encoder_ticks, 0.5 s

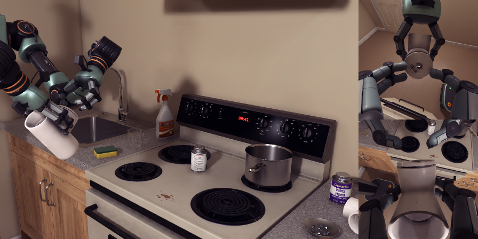R joints 67 -14 40 33 -102 5, 653 47 321, -10 61 -79, 96 26 7, 63, tips 0 -41 145, 12 39 146, -12 39 146. L joints 43 7 87 -123 102 -142, 633 106 361, 25 -75 -61, -96 -27 -5, 40, tips 0 29 130, 12 -28 131, -12 -28 130. Torso joints 900. Camera 1486 -382 584, -65 72 -26, 74 67 1
2813,1888,2500,2428,882,2110,63,0,-41,145,12,39,146,-12,39,146,2542,2124,3039,644,3211,434,40,0,29,130,12,-28,131,-12,-28,130,900

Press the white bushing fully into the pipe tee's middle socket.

2812,1888,2503,2428,880,2111,48,0,-7,135,12,10,140,-12,10,140,2537,2108,3032,625,3203,423,41,0,30,129,12,-28,131,-12,-28,130,900
